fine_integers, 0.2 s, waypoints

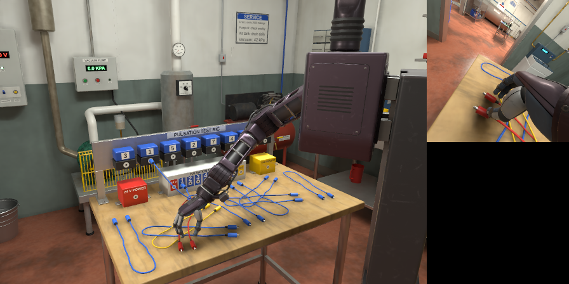R 432 60 869, -6 16 -98, 70 71 8, 28, tips 13 19 104, 18 60 105, 3 60 105, -10 60 102, -23 62 92. Base. Camera -54 749 1414, 48 -83 -28, -87 -50 0
43165,6016,86950,-11416,-27965,-1974,2823,1268,1907,10428,1780,5970,10517,316,6009,10496,-1020,6003,10217,-2308,6193,9157,0,0,0

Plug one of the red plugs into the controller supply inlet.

43383,6137,86673,-11470,-27945,-2008,2854,1258,1916,10428,1794,6024,10530,341,6056,10478,-1019,5953,10205,-2329,6188,9178,2,-3,0
